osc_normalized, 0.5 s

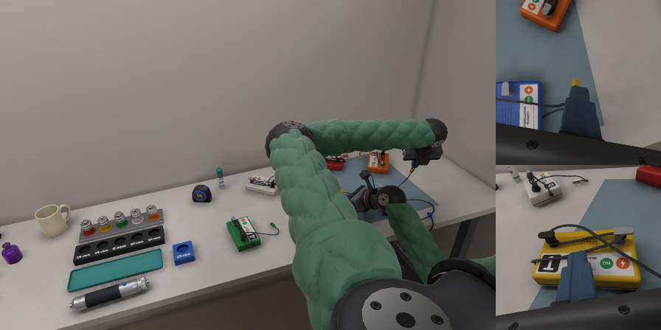R 813 -106 44, 78 44 -44, 49 -87 1, 0. L 782 -383 142, 44 -25 -86, -42 -91 5, 0. Camera -66 406 845, 82 -18 -54, -26 -96 -8

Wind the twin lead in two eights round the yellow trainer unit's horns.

[0.000, 0.000, 0.000, 0.000, 0.000, 0.000, 0.99, 0.644, 0.047, 0.020, 0.014, -0.009, 0.012, 1.00]
